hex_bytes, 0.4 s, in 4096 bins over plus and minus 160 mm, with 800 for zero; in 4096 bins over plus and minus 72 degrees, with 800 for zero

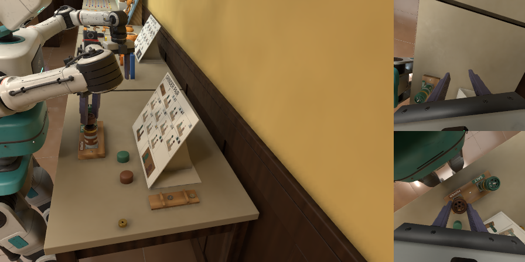R -337 547 940, -13 99 5, 40 0 92, 46. L -300 510 1272, 0 100 0, 76 0 65, 58. Base. Camera 693, 6 51 86, 99 -11 0

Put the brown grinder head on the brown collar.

7FA802821800800800ADC8008008008008008008BC800800800
